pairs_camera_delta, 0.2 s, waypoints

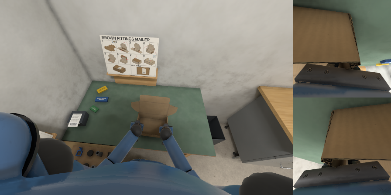R 162 243 914, 19 3 98, -98 0 19, 28. L -78 219 932, -5 1 100, -98 -20 -5, 20. Base. Head 8 55. Camera 916, 0 -58 -82

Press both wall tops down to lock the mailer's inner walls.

R: position x=+3 y=+7 z=+14 rotation rx=+1.0 ry=+1.8 rz=-0.1 | L: position x=+0 y=+7 z=+13 rotation rx=+1.1 ry=-0.8 rz=+0.4 grip=+7 | base forward=+0 left=+0 turn_left=+0.0 | head pan=-0.1 tilt=+0.0
